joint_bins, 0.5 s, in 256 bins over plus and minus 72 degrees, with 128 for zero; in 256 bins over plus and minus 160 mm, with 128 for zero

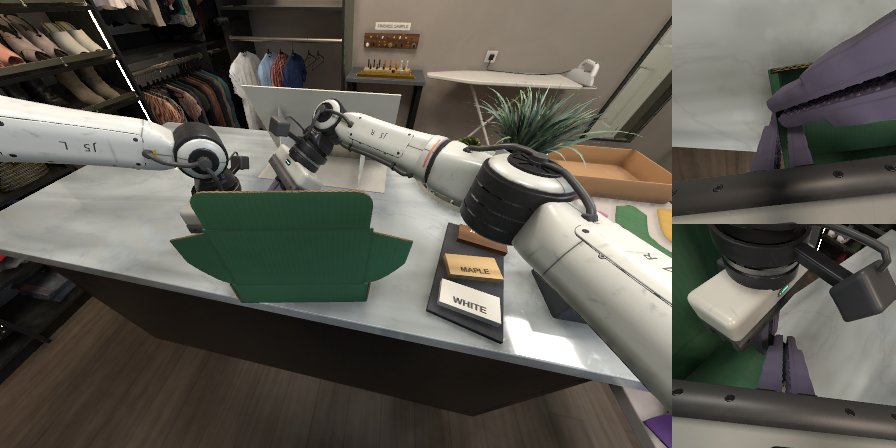R joints 87 -4 -87 42 -49 77 -78, 488 173 96, -35 65 -67, 88 48 0, 5. L joints 117 37 -125 106 -73 67 60, 445 185 26, 0 0 -100, 1 -100 0, 9. Torso joints 381. Base. Head 0 45. Camera 151 0 433, 71 0 -70, 0 -100 0

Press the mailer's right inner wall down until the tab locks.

132 162 128 155 132 134 129 15 124 118 132 118 131 130 124 0 126 128 128 128 128 128
